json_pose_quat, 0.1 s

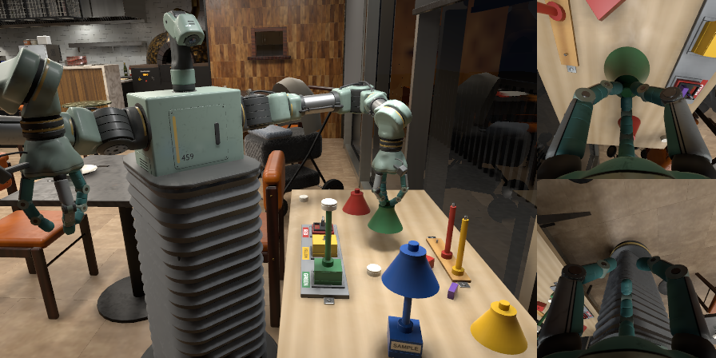R 354 -378 289, 0 0 -100, -99 -13 0, 33, tips 0 -25 147, 21 13 147, -21 12 147. L 403 426 140, 1 0 -100, -3 -100 0, 12, tips 0 15 146, 13 -8 146, -11 -6 146. Base. Camera 1052 -424 559, -78 53 -32, 57 82 -3
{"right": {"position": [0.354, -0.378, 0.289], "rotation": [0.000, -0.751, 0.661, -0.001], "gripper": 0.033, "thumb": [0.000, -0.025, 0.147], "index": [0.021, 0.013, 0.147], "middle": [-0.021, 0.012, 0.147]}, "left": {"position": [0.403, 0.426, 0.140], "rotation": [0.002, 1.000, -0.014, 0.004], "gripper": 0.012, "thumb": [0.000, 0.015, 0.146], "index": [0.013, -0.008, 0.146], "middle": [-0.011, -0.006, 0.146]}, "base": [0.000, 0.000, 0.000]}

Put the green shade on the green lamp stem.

{"right": {"position": [0.354, -0.379, 0.289], "rotation": [0.000, -0.751, 0.661, 0.000]}, "left": {"position": [0.410, 0.387, 0.195], "rotation": [0.002, 1.000, -0.014, 0.002], "gripper": 0.000, "thumb": [0.000, 0.001, 0.139], "index": [-0.005, 0.004, 0.135], "middle": [0.006, 0.003, 0.135]}}
